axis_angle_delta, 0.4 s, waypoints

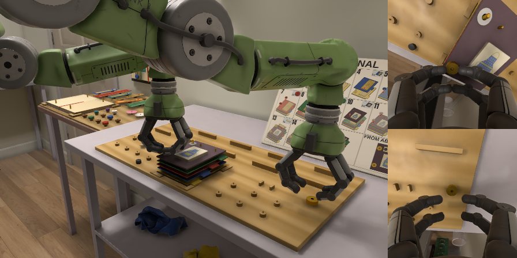R 458 -283 844, -9 -1 -100, 13 -99 0, 32, tips 18 -24 131, 18 24 131, -18 24 130, -18 -23 131. L 356 45 868, -7 -4 -100, 50 -87 0, 18, tips 19 17 130, 18 -18 131, -18 -7 127, -18 7 127. Base. Camera -100 -529 1183, 66 68 -33, 71 -70 -2

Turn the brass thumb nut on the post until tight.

right position: 0.0 0.0 0.0; gripper: 3.3; thumb: 0.0 0.0 0.0; index: 0.0 0.0 0.0; middle: 0.0 0.0 0.0; ring: 0.0 0.0 0.0
left position: 1.0 -0.9 0.2; rotation: -0.02 0.02 1.00 40.3; gripper: 3.1; thumb: 0.0 0.7 0.0; index: 0.0 -0.7 0.0; middle: 0.0 -1.1 0.1; ring: 0.0 1.1 0.1
base: 0.0 0.0 0.0
